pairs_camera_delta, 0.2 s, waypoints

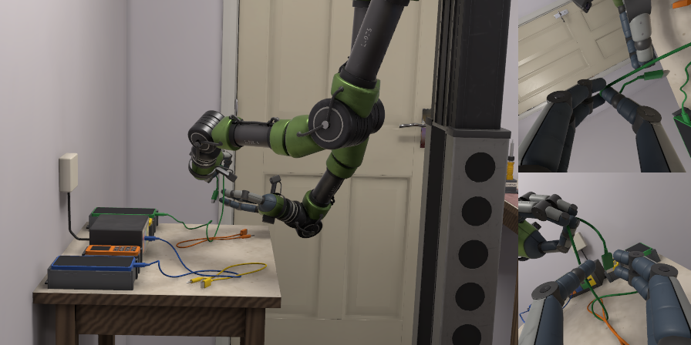R -81 58 2056, -97 -24 -9, -14 23 96, 23, tips 0 -20 146, 12 20 147, -12 20 147. L -99 -14 2022, 24 9 97, -56 83 6, 0, tips 0 5 146, 12 -7 148, -12 -5 148. Base. Camera 1347, 3 -98 -17

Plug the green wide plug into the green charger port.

R: position x=+0 y=+0 z=+0 rotation rx=+0.0 ry=+0.0 rz=-0.1 grip=-1 thumb thumb_x=+0 thumb_y=+0 thumb_z=+0 index index_x=+0 index_y=+0 index_z=+0 middle middle_x=+0 middle_y=+0 middle_z=+0 | L: position x=+0 y=+0 z=+0 rotation rx=+0.1 ry=+0.2 rz=+0.0 thumb thumb_x=+0 thumb_y=-5 thumb_z=-2 index index_x=+0 index_y=+5 index_z=-2 middle middle_x=+0 middle_y=+7 middle_z=-3
